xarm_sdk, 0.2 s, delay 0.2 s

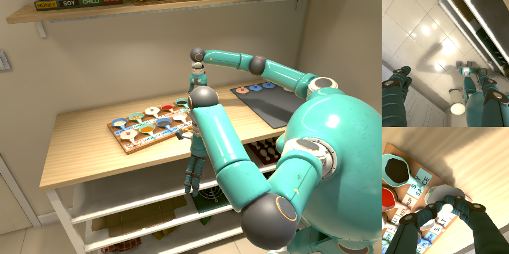R 634 -197 961, 0 1 -100, -99 -16 0, 5, tips 0 -11 144, 12 5 145, -12 15 146. L 323 359 1056, 1 0 -100, 0 -100 0, 126, tips 0 75 145, 12 -74 147, -12 -74 147. Base. Camera 74 840 1578, 42 -72 -56, -87 -49 -4
right.set_servo_cartesian([634.5, -197.1, 960.6, 179.9, 0.5, -80.6])
right.set_gripper_position(31)
right.move_thumb(0.0, -11.5, 144.3)
right.move_index(11.5, 5.4, 145.5)
right.move_middle(-11.5, 15.1, 145.8)
left.set_servo_cartesian([323.4, 359.2, 1055.5, -179.7, -0.3, 0.1])
left.set_gripper_position(850)
left.move_thumb(0.0, 75.1, 145.4)
left.move_index(11.5, -74.1, 146.5)
left.move_middle(-11.5, -74.1, 146.5)
base.move(0.0, 0.0, 0.0)

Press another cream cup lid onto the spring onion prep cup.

right.set_servo_cartesian([655.4, -167.8, 951.9, 180.4, 0.3, -81.1])
right.set_gripper_position(0)
right.move_thumb(0.0, -4.4, 141.2)
right.move_index(11.5, 2.1, 144.3)
right.move_middle(-11.5, 6.1, 142.8)
left.set_servo_cartesian([323.2, 358.9, 1055.6, -179.8, -0.3, 0.1])
base.move(0.1, 0.1, 0.0)
